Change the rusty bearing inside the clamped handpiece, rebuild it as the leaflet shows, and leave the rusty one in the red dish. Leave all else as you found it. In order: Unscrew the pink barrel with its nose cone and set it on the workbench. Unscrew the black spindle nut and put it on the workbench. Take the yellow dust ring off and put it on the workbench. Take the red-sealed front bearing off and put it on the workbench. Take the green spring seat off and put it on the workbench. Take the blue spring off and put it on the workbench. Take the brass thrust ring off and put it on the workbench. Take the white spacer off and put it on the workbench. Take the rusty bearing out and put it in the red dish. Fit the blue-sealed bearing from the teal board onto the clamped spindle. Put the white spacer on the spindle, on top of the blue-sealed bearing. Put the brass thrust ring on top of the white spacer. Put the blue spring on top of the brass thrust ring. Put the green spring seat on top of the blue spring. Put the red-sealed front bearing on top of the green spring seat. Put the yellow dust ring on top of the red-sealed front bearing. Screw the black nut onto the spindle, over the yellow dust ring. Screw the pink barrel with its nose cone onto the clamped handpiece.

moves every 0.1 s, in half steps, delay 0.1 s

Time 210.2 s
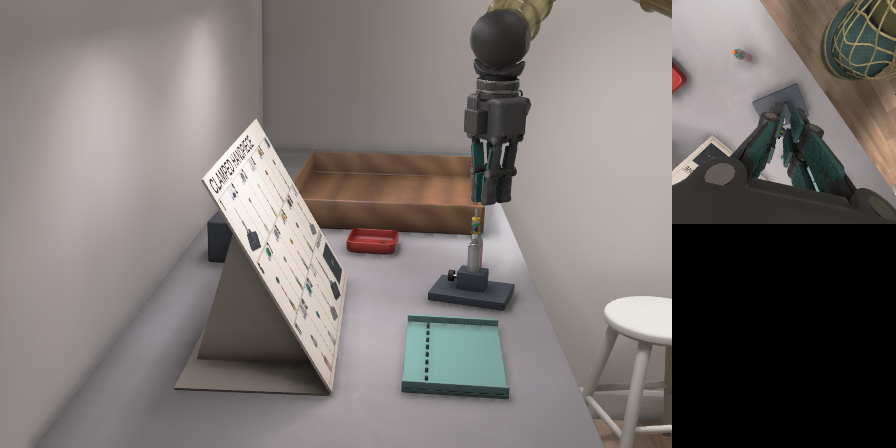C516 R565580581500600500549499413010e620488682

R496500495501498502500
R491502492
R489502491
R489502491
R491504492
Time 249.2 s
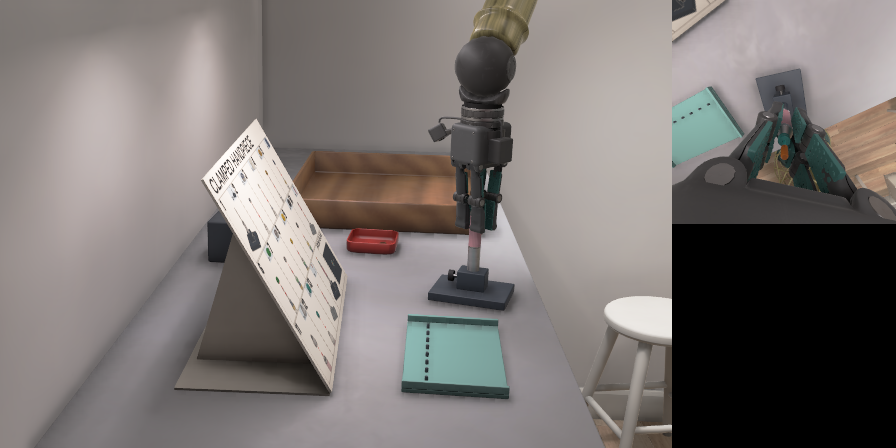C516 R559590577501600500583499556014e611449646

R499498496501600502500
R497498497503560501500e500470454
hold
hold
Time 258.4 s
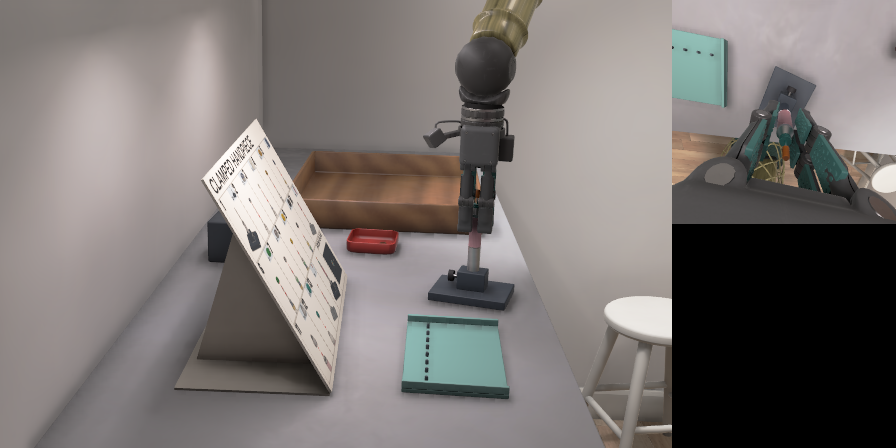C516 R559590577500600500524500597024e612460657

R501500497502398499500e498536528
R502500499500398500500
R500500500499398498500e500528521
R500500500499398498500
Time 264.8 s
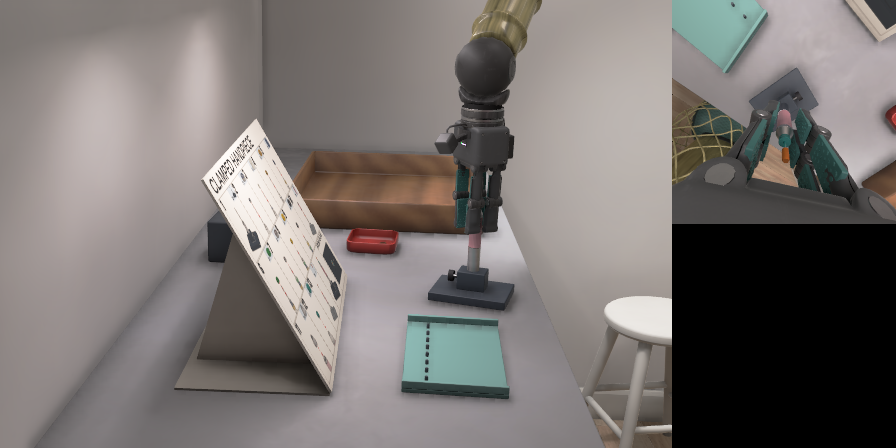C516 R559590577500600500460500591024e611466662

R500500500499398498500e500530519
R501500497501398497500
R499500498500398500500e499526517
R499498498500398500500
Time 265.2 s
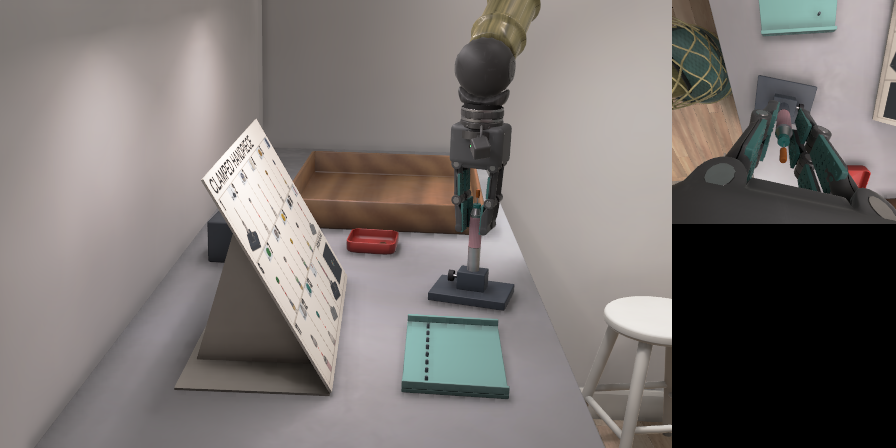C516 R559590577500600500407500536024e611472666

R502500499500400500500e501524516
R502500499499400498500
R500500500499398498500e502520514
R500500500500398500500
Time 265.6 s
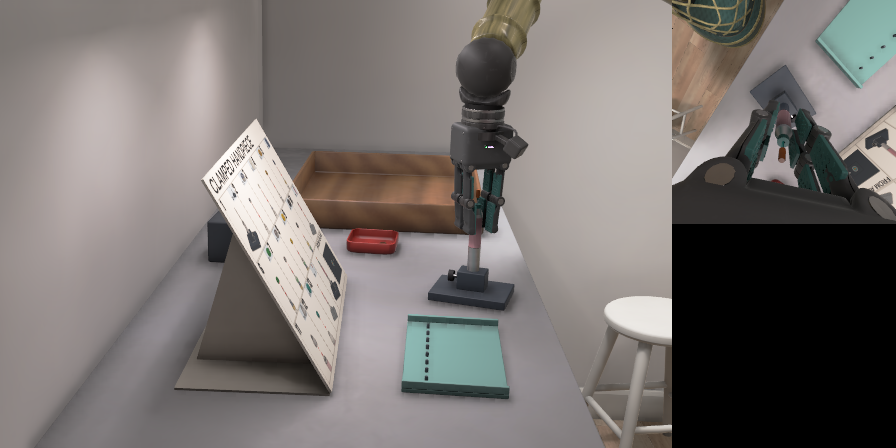C516 R559590577500600500408500461024e612477670

R502500499500398500500e501520510
R499498498500398500500
R499500498499402498485e499518509
R500500500499434498500
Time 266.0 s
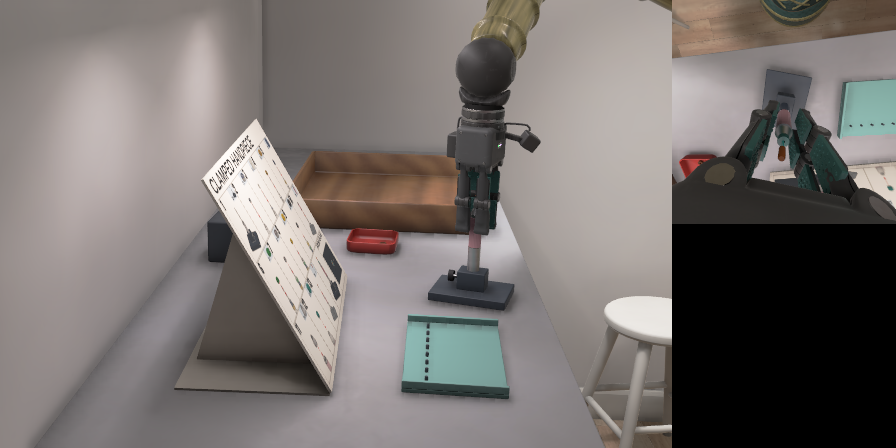C516 R559590577500600500462500407024e612481672

R502500499500474500500
hold
hold
R499500498500500500494
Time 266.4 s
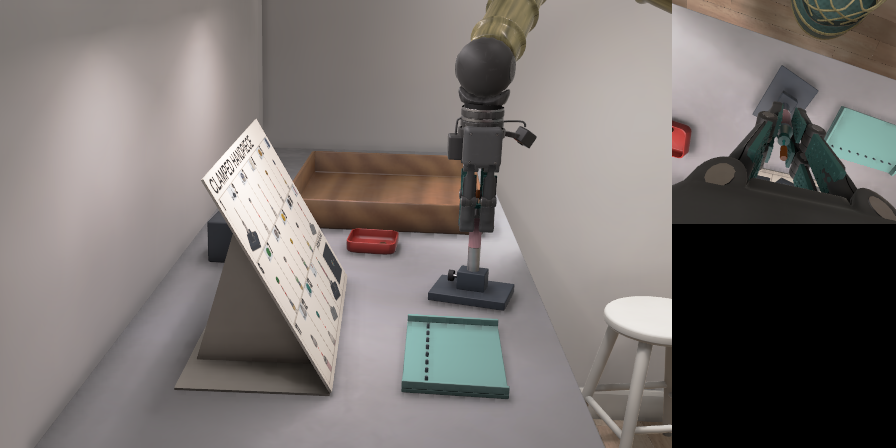C516 R559590577500600500491500400014e612482673

hold
hold
R499500498501544502500e499496496
R499500498501586502500
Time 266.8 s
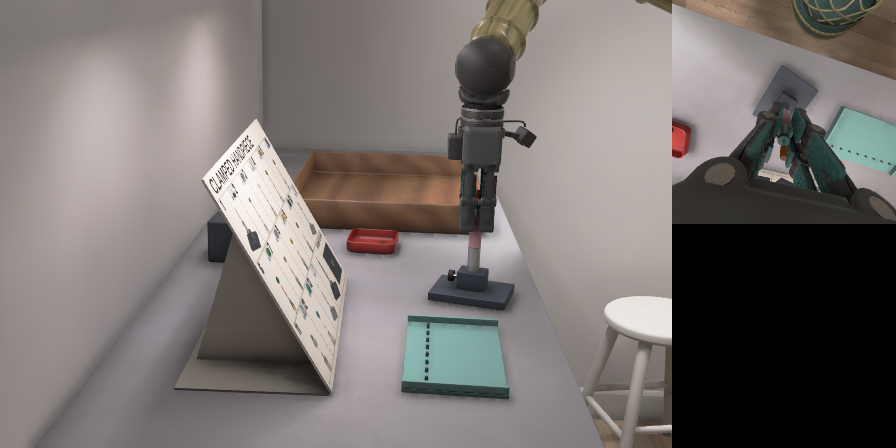C516 R559590577500600500491500400014e612482673

R499500498501602502500e499484490
R499500498501604502500
R499500498501602502500e498482488
R499500498501602502500
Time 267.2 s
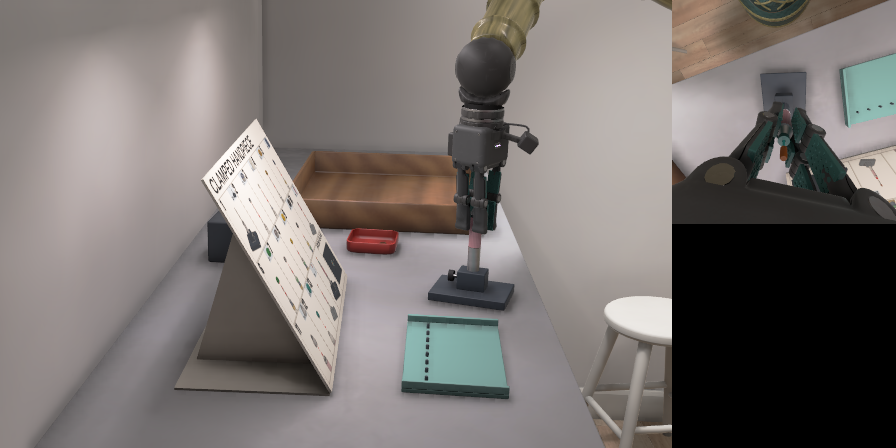C516 R559590577500600500428500430014e612479671

R499500498501602502500e498480488
R499500498501602502500
R499500498501604502500e499478484
R499500498503604501500
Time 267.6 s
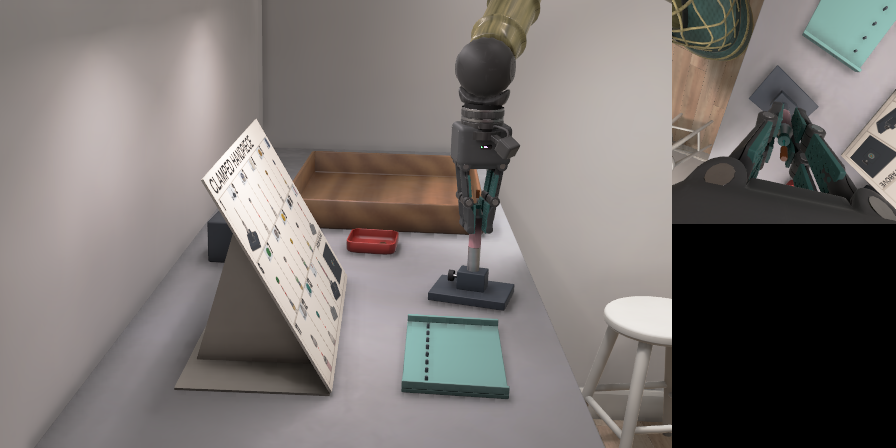C516 R559590577500600500400500500014e612475669

R499500498501602502500e498476482
R499500498501602502500e499476484
R499500498501602502500
R499500498501602502504e498470475
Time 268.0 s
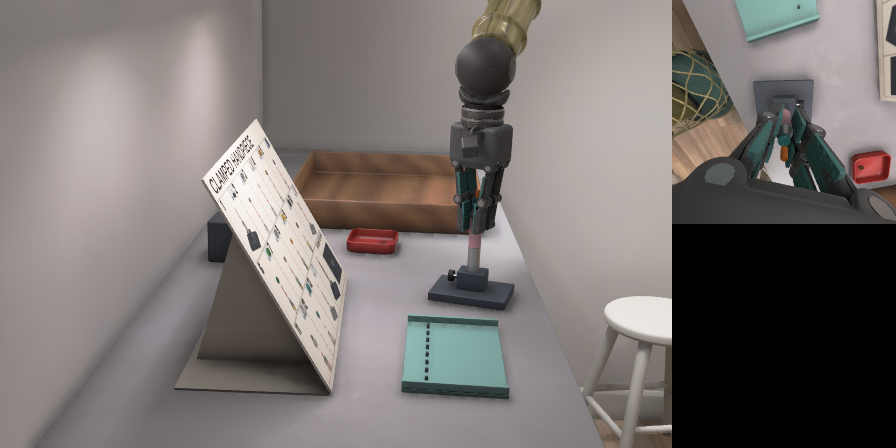C516 R559590577500600500429500571014e612470665

R499500496501602502500e499470477
R499500496501602502500e497468471
R499500496501604502500e499464469
R499498496501606502500e499462465
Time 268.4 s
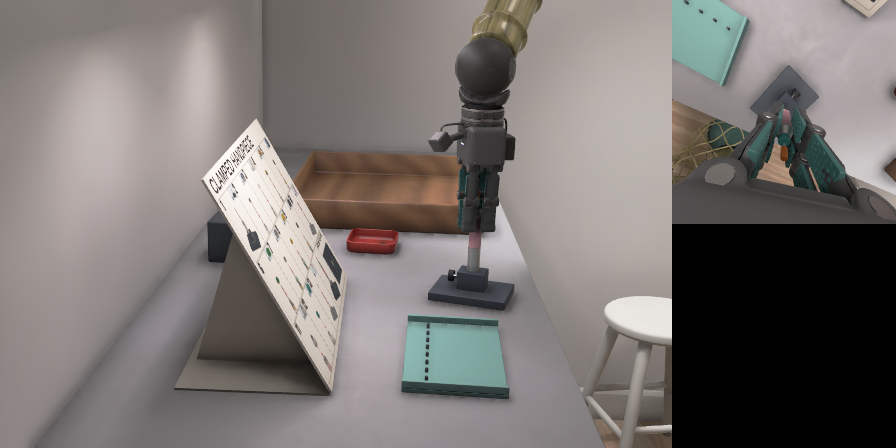C516 R559590577500600500500500600014e612463660

R499498496501608502500e500456460
R499500498501598502500e497460459
R499498498501580502500
R499498496501566502500e500472466
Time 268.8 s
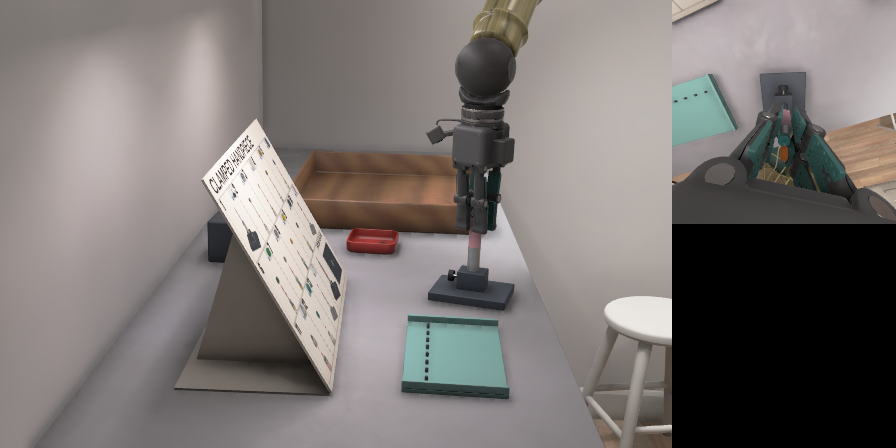C516 R559590577500600500565500576014e611455652

R499498496502562499500
R499498496501560502500e499472465
R499498498501560502500
R499498498500550500500e499478471
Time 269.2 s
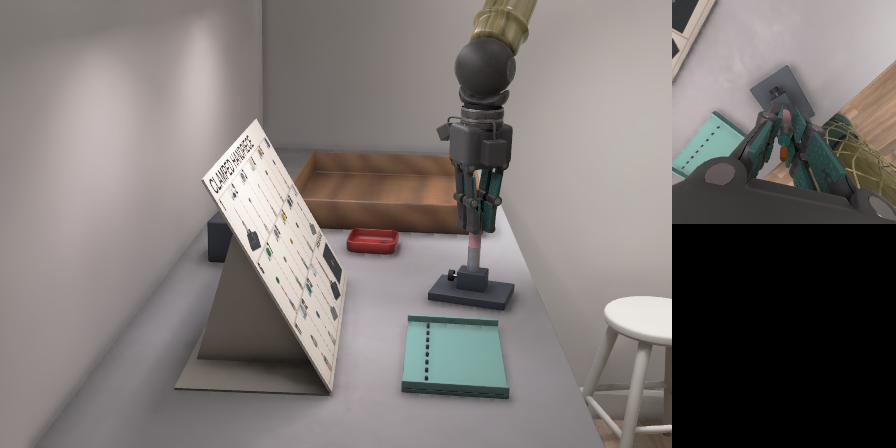C516 R559590577500600500595500530014e612449646

R497498499500528500500
hold
hold
hold
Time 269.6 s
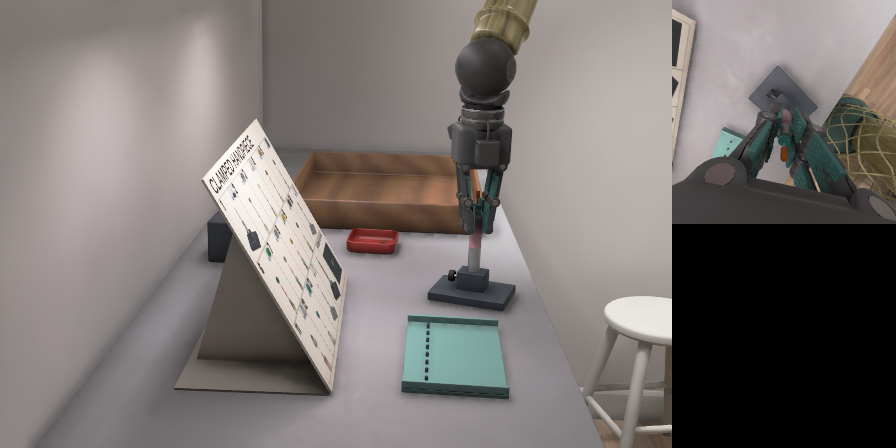C516 R559590577500600500600500507015e611446642

hold
hold
R500500500500500500500
hold
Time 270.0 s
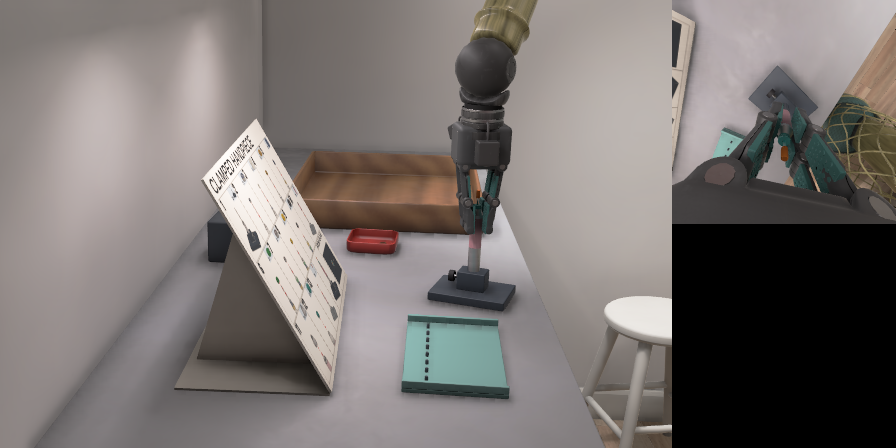C516 R559590577500600500600500506015e611446642

hold
hold
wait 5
R500500500500500500521
hold
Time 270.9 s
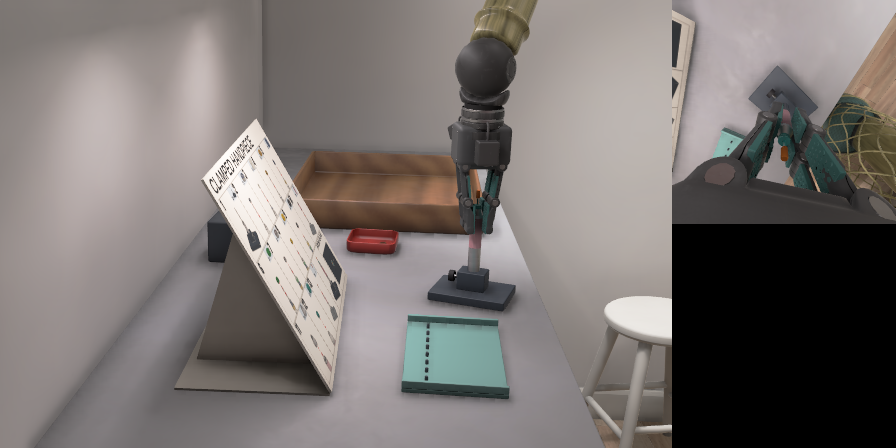C516 R559590577500600500600500506014e611446642

hold
hold
R501486497
R499460498501498502500
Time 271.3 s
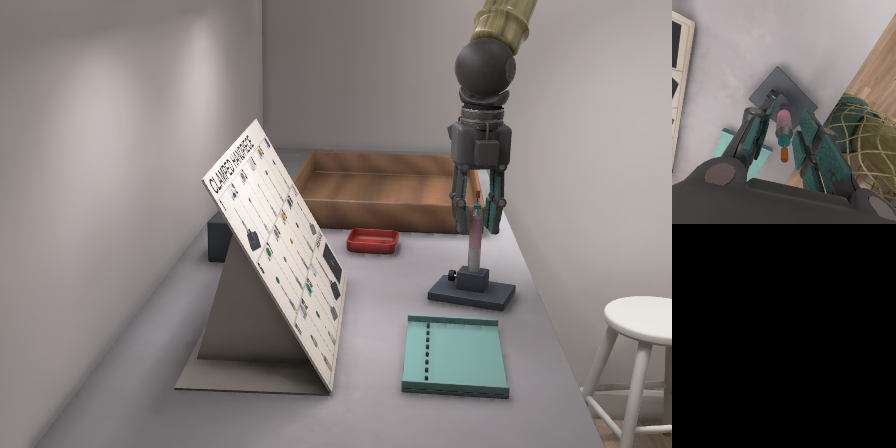C516 R559590577500600500600500506036e611446642

R499434498e540478519
R502416499e548480527
R503410501e555478527
R503408503e556478524
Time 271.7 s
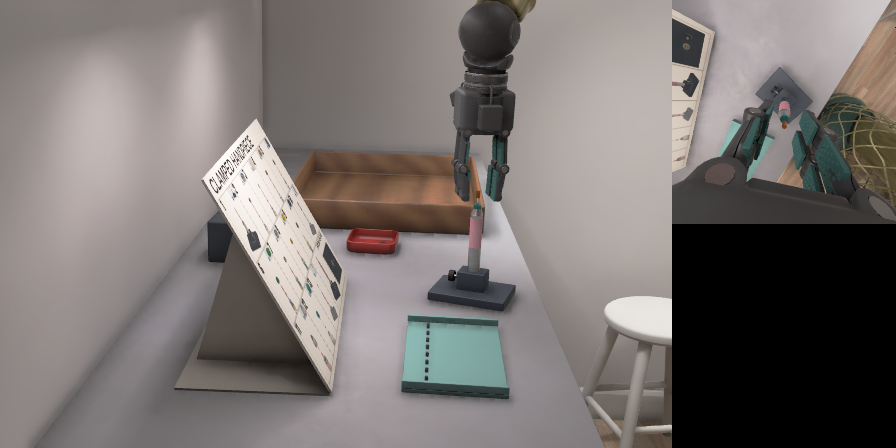C516 R559578577499600500600501507036e620442646

R514410510501500497500e562480529
R533422525e572486540
R550442539e578492549
R554462544e575500550
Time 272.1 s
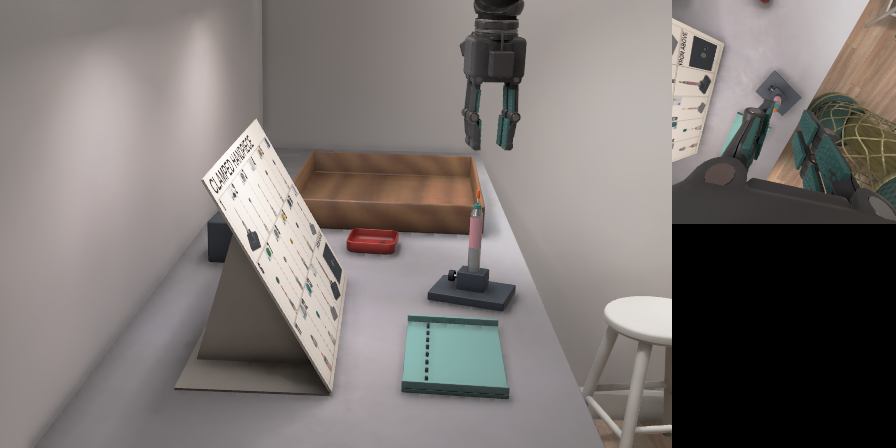C516 R564557581500600500600500507036e634437653

R546478540e558514551
R532490528e535540562
R525494519e511578582
R517498514e500576571
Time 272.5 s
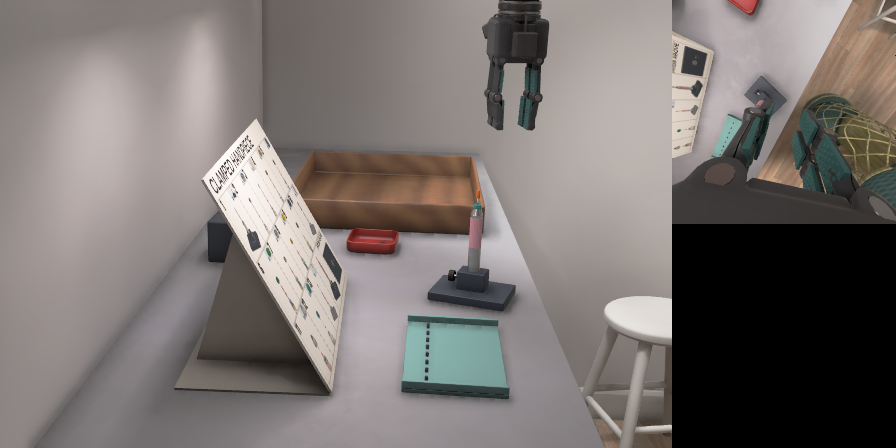C516 R572552588499600500600501507036e647442666

R507500508e498538532
hold
hold
hold
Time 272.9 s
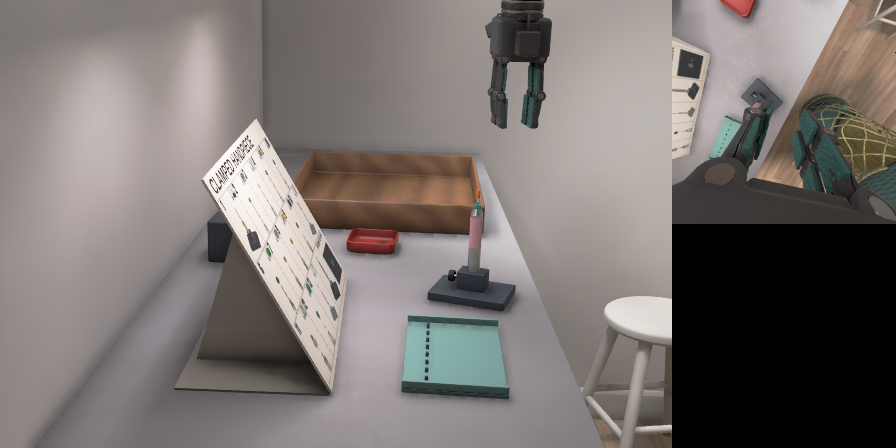C516 R574552591500600500600500507036e647452675

hold
hold
R499502504
hold
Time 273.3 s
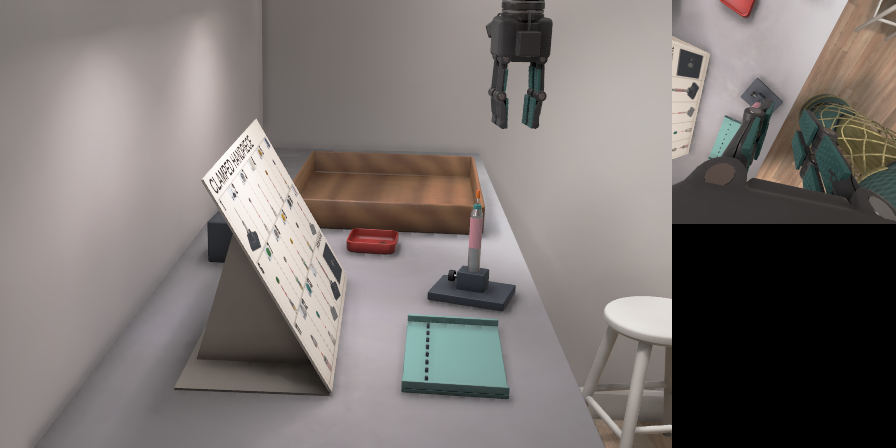C516 R574552590500600500600500507036e647452675

hold
hold
hold
hold
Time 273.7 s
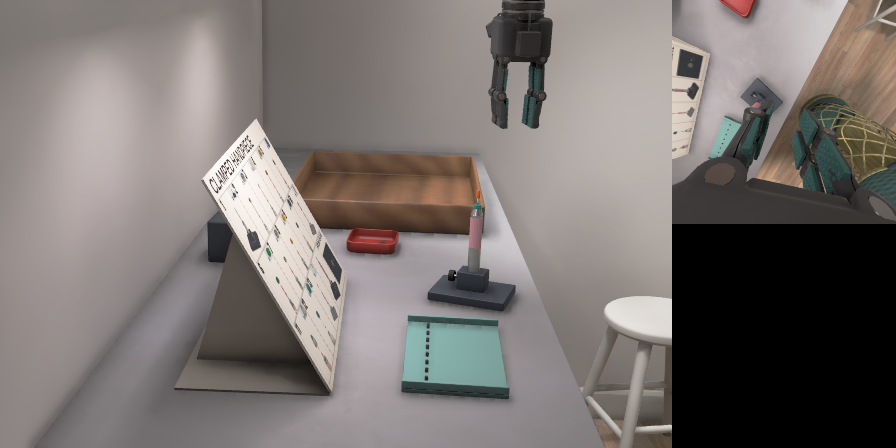C516 R574552591500600500600500507036e648452675

hold
hold
hold
hold
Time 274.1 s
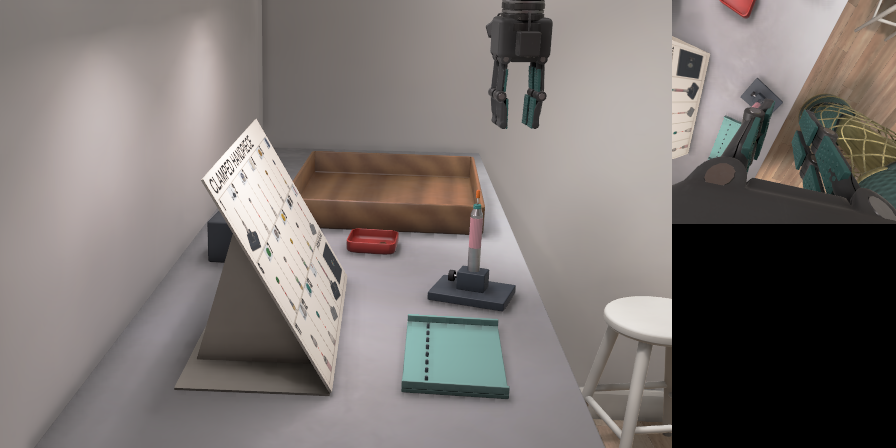C516 R574552591500600500600500507036e648452675

hold
hold
hold
hold
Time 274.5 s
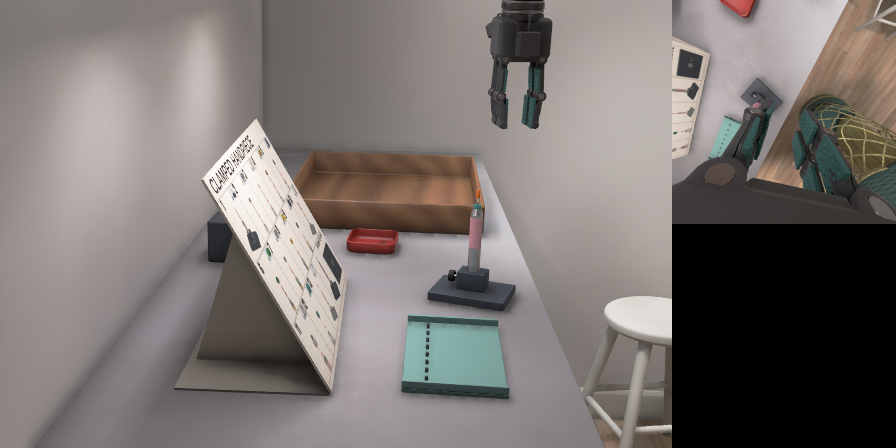C516 R574552591500600500600500507036e647452675

done
